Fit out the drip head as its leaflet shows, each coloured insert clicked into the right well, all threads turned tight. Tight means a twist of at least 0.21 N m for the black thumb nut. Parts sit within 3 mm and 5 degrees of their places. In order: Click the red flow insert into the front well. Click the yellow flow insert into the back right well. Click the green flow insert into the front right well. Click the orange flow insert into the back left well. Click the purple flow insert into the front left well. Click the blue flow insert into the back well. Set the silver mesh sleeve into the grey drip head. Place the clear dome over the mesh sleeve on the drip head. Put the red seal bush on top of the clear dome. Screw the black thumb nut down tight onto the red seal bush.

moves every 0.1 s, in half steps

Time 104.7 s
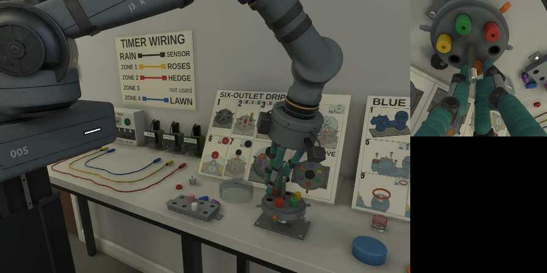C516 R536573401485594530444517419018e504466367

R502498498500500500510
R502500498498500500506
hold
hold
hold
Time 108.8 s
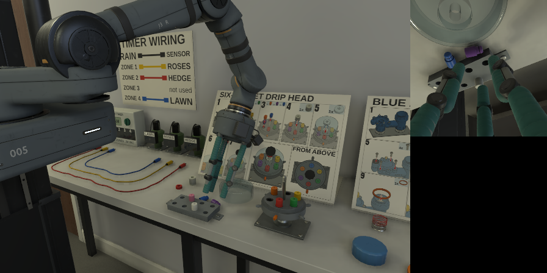C516 R502582416466589471590522462039e499471414

R500516500502500500500
R500532502
R500536500
R500530500
R500518500
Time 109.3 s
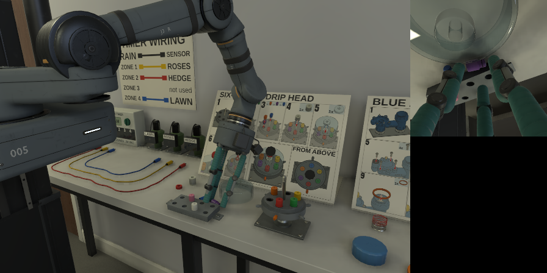C516 R502589416465589471590523462039e500476415

hold
hold
R500500500500500500490
hold
hold
hold
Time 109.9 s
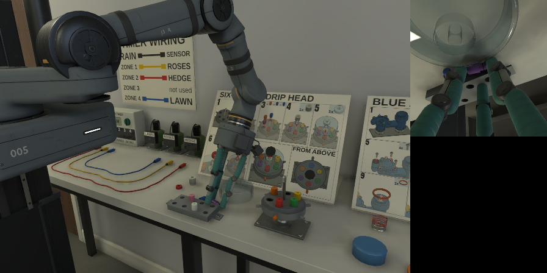C516 R502590416466589471590522462032e501476415

hold
hold
hold
R503486496
R509474491502500500500
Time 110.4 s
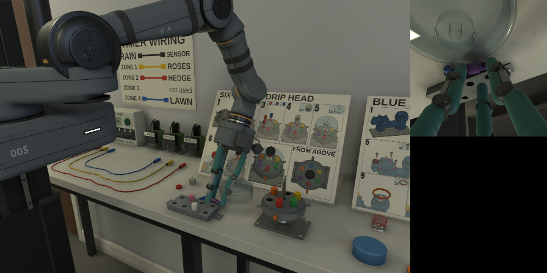C516 R502588416466589472590523462031e500476415

R526476475
R542488461500500500500
R551504452
R549514452
R535520464498500500500
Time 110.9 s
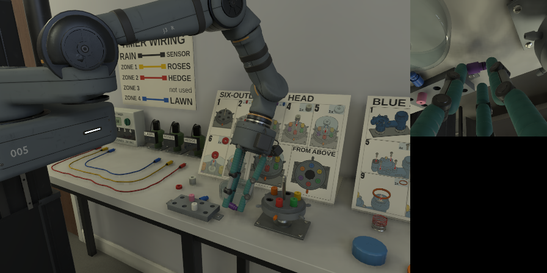C516 R513587405465590472590523462031e506476406

R521522481498500500510
R509514495
R502504500
hold
hold
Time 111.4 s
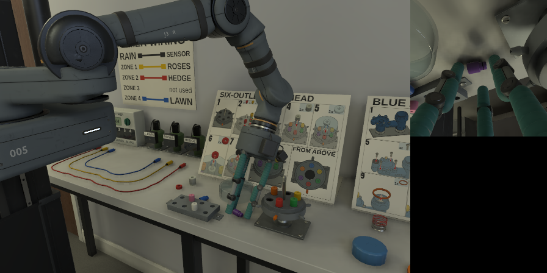C516 R515590403465589471590523462041e508479405

hold
R502484500
R502466500504496501490
R500456500511478506491
R498460500519458511500
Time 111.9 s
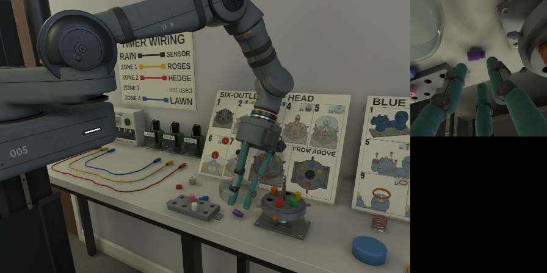C516 R515582403467590473593527474032e506474404

R500476502526438514500
R500494502532422516500
R498500502536412519500
R498500502536408519500
R500500502534408517500
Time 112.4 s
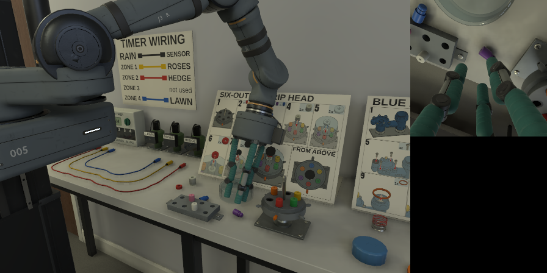C516 R515581403472593477576536554032e504467401

R499500504532410516500
R497500504530408514500
R497500504530406514500
R498500502530406514500
R500502502529406512500
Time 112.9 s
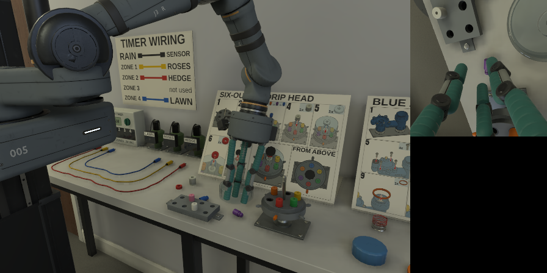C516 R515581404478596482499518598032e501463399

R500502502527404510500
R498500502525406509500
R500498502523406507500
R499500504522404505500
R498500502520402505500
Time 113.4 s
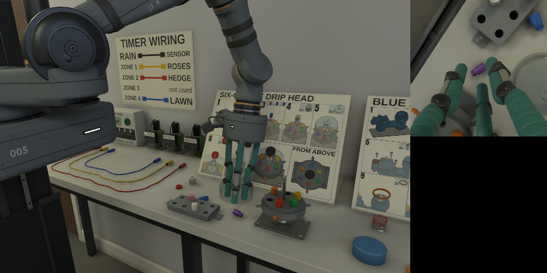C516 R514581405486598487421497561032e498460397

R497500504520402505500
R499500504518402504500e486494486
R500500502516404502500
R500500502516404502500
R497500504514402502500
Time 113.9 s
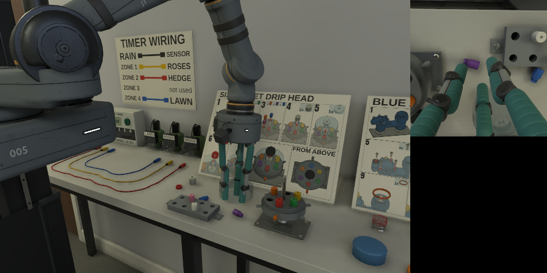C516 R514581406493599493402491482032e495457394

R499500504512402498500
R498502502510404497500
R498504502508410497500
R500506502506420497500
R500510502504442497500
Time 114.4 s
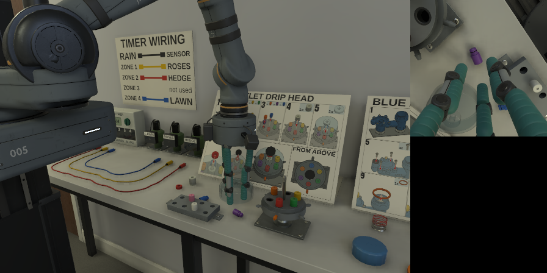C516 R514582407500600499455499411032e492456392

R500512502504464499500
R500508500502482498500
hold
hold
R498518500500502502500
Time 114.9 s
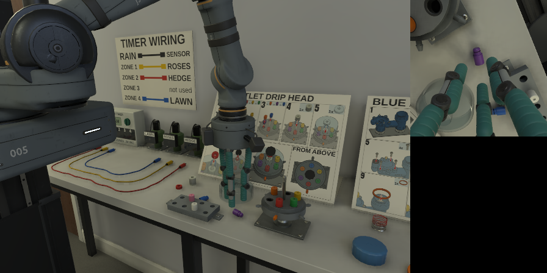C516 R514584407501600500466500406032e492457392

R496534499
R498538500500502502500
R498532500
R498518500
R500506500
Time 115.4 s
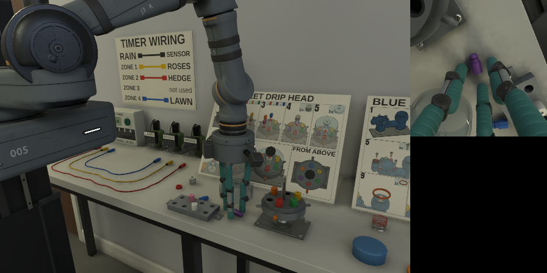C516 R513592407500600500465500406032e495463394

hold
R500500500500500500486
hold
hold
hold
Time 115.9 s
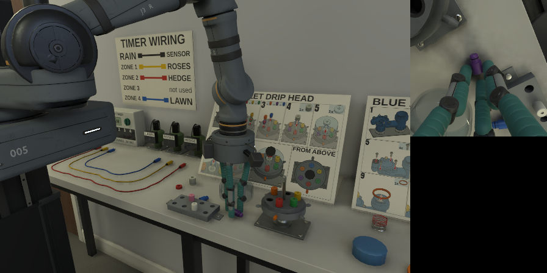C516 R513592407500600500465500406019e495464394

hold
R500500500500500500497
hold
R500500500500500500496
R500500500500500500509
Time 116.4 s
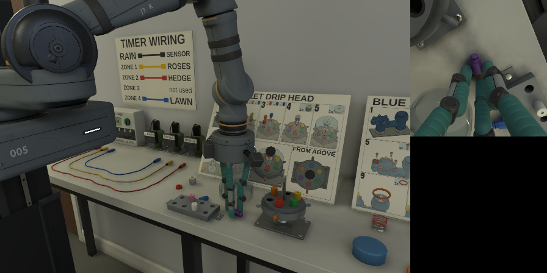C516 R513592407500600500465500406018e495463394

R500498500
R500482500
R500464498
R500448498
R502438500498502502500
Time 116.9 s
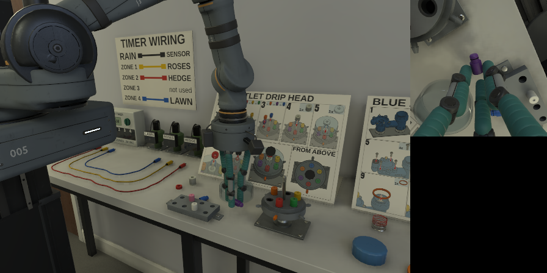C516 R513585406500600500465500406019e493458392

R506432501498508502500
R512432500500518500500
R527444498500538500500
R541462497500558500500
R553480499498572500500
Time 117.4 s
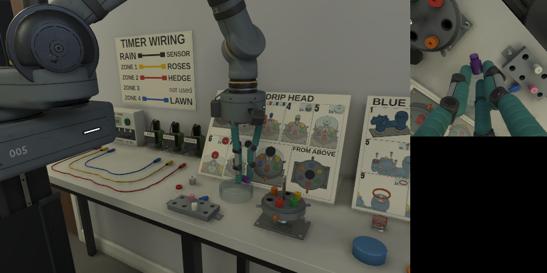C516 R520568406500600500435500424019e490448387

R557496499498578500500
R559502498500584500500
R559500496500584498500
R559500498500582498500
R557502498498582498500
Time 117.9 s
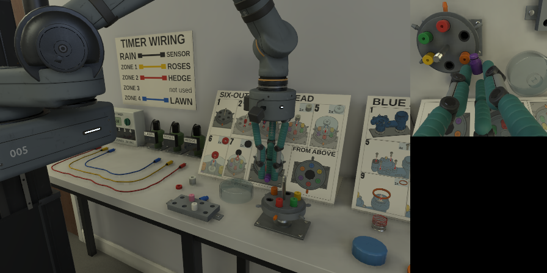C516 R534568405499600500401499484019e498453387

R557502494498584498500
R554500487500584498500
R548500476500584498500
R543500467500584498500
R536500456500582498500
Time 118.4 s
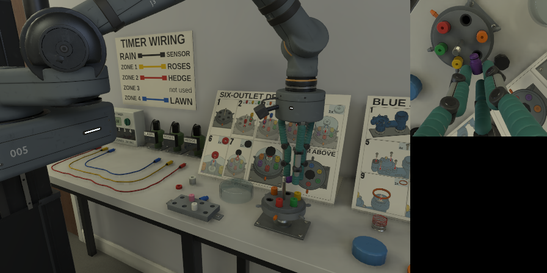C516 R549568399499600501425499566019e505459384

R531500448500582498500
R528500445498580498500
R528500445498580500500
R525506449500576500500
R520514456500564498500
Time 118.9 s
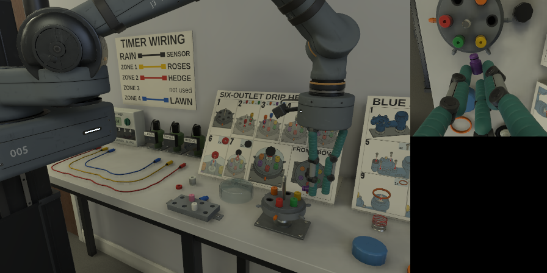C516 R556569385500600501489499599019e509461376

R514522468498544498500
R508524483498524500500
R503518496
R500506500
hold
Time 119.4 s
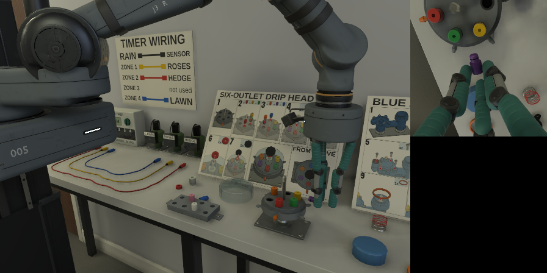C516 R558573381500600500505500600019e511465374

hold
R500514500
R500530498
R500540498
R500542500
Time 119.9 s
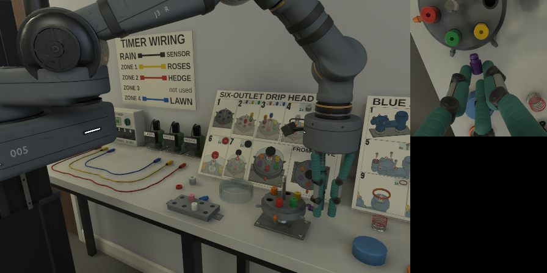C516 R558579381500600500505500600019e513468374

R498540502
R497532504
R489516507
R483504510
R487490508
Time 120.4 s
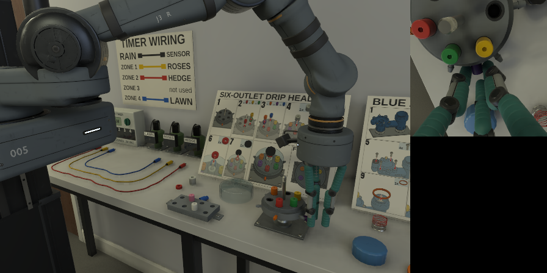C516 R555585383500600500505500600019e513471375

R496480503
R500474500
R500472500
R498470500
R498472500
